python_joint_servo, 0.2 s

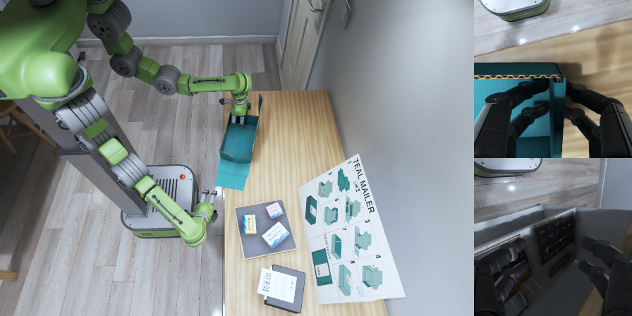R joints 43 -20 56 42 85 -127 -78, 391 -269 776, 17 70 -69, 9 69 72, 70, tips 19 -43 146, 18 43 147, -18 43 147, -18 -43 147. L joints -14 0 52 53 45 -133 -42, 529 101 871, 2 6 -100, 25 97 7, 13, tips 19 15 144, 18 -14 144, -18 -14 144, -18 15 144. Torso joints 735. Base. Camera 495 -696 1867, 1 51 -86, 100 -3 -1
right.servo_j([0.744, -0.342, 0.975, 0.736, 1.486, -2.222, -1.368])
right.gripper.move(0.070)
right.move_thumb(0.019, -0.043, 0.146)
right.move_index(0.018, 0.043, 0.147)
right.move_middle(-0.018, 0.043, 0.147)
right.move_ring(-0.018, -0.043, 0.147)
left.servo_j([-0.247, -0.008, 0.916, 0.925, 0.783, -2.315, -0.741])
left.gripper.move(0.013)
left.move_thumb(0.019, 0.015, 0.144)
left.move_index(0.018, -0.014, 0.144)
left.move_middle(-0.018, -0.014, 0.144)
left.move_ring(-0.018, 0.015, 0.144)
torso.move(0.735)
base.move(0.000, 0.000, 0.000)

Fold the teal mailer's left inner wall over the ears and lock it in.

right.servo_j([0.744, -0.350, 0.971, 0.752, 1.470, -2.202, -1.378])
right.move_thumb(0.019, -0.044, 0.146)
right.move_ring(-0.018, -0.043, 0.146)
left.servo_j([-0.257, -0.008, 0.909, 0.927, 0.773, -2.305, -0.739])
left.gripper.move(0.041)
left.move_thumb(0.019, 0.029, 0.146)
left.move_index(0.018, -0.029, 0.146)
left.move_middle(-0.018, -0.029, 0.146)
left.move_ring(-0.018, 0.029, 0.146)
